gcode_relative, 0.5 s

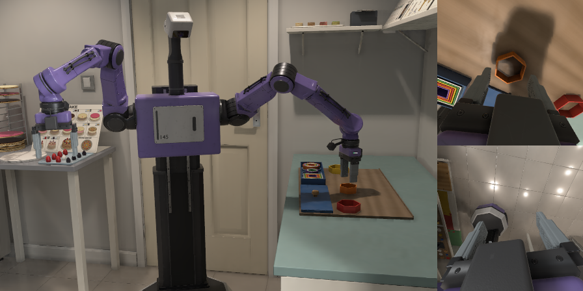R 522 -388 1064, 0 0 -100, 0 -100 0, 94. L 265 660 853, 0 0 -100, 100 3 0, 70. Camera 1881 -90 1344, -97 14 -20, 14 99 -2

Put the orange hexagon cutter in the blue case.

T2 G91 G1 X0.9 Y0.1 Z-18.7
